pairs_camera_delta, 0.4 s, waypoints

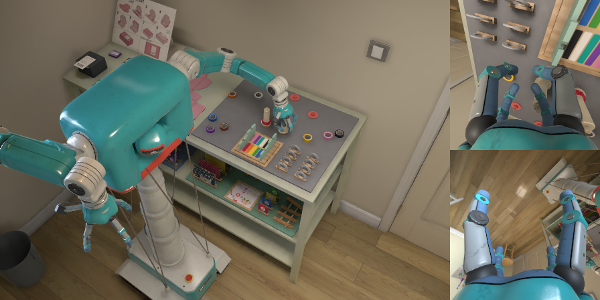R -301 200 1079, 3 66 75, 58 -62 52, 126, tips 0 -73 123, 72 0 123, 0 72 123, -72 0 123. L 272 -100 1835, 27 74 61, -89 43 -12, 35, tips 0 24 123, 24 0 123, 0 -24 123, -24 0 123. Base. Camera 1443, -3 -66 -75

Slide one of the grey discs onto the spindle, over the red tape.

R: position x=+0 y=+0 z=+0 index index_x=+0 index_y=+0 index_z=+0 ring ring_x=+0 ring_y=+0 ring_z=+0 | L: position x=+23 y=+53 z=-4 rotation rx=+0.2 ry=+12.7 rz=+3.6 grip=+1 thumb thumb_x=+0 thumb_y=+1 thumb_z=+0 index index_x=+1 index_y=+0 index_z=+0 middle middle_x=+0 middle_y=-1 middle_z=+0 ring ring_x=+0 ring_y=+0 ring_z=+0
